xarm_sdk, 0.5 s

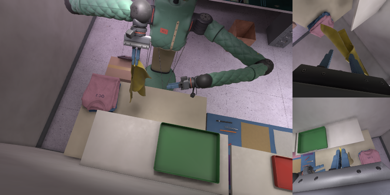R 748 -139 819, 61 0 -79, 1 -100 0, 4. L 695 63 550, 17 -91 -38, 66 -19 73, 50. Camera 1160 -26 1434, -38 -4 -93, -20 98 4
right.set_servo_cartesian([748.4, -139.4, 819.3, -179.9, -37.8, 0.4])
right.set_gripper_position(34)
left.set_servo_cartesian([694.6, 62.6, 549.5, 117.5, 34.4, 26.8])
left.set_gripper_position(387)

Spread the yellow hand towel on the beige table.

right.set_servo_cartesian([748.9, -139.6, 819.2, -180.0, -37.8, 0.5])
right.set_gripper_position(0)
left.set_servo_cartesian([702.4, 50.9, 558.1, 127.3, 55.0, 34.5])
